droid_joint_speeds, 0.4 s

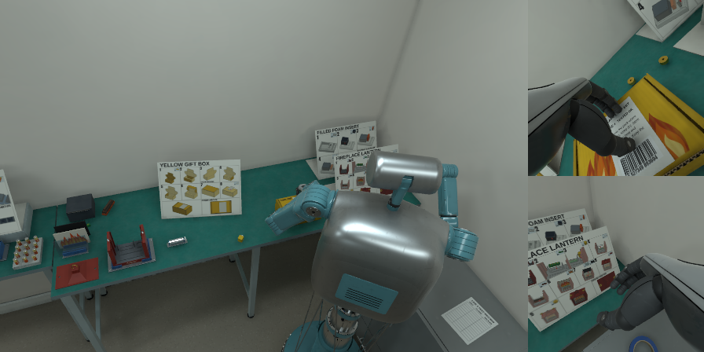R joints 43 12 -16 94 30 -89 54, 571 -122 344, 1 60 -80, 95 -26 -18, 43, tips 15 18 125, 21 76 125, 4 76 126. L joints 11 30 -22 96 -3 -75 65, 456 351 99, 2 2 -100, -77 -63 -3, 47, tips 15 -15 124, 21 -76 125, 4 -78 125. Torso joints 505. Base. Camera -884 165 1472, 70 22 -68, 35 -94 6

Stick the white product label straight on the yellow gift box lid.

[-0.01, 0.01, 0.01, 0.02, 0.00, -0.01, 0.00, 0.32, 0.000, -0.033, 0.000, 0.000, 0.034, 0.000, 0.000, 0.035, 0.000, -0.10, 0.02, 0.02, 0.31, -0.04, -0.20, 0.03, 0.25, 0.000, 0.026, 0.000, -0.003, -0.043, -0.003, 0.000, -0.036, 0.001, 0.000, 0.000, 0.000, 0.000]
